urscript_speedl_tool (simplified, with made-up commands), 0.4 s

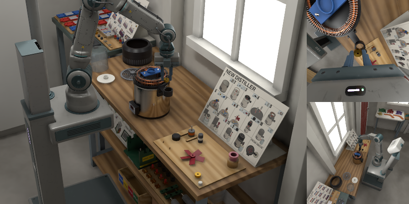R 64 1095 1892, 0 100 -1, 100 0 0, 25. Base. Camera 1363, 0 55 84, 100 0 0

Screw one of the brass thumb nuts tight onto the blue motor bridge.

speedl(in_tool([0.131, -0.025, -0.042, -0.01, 0.00, -1.32]), a=5)
rq_move(228)
set_base([0.000, 0.000, 0.000])
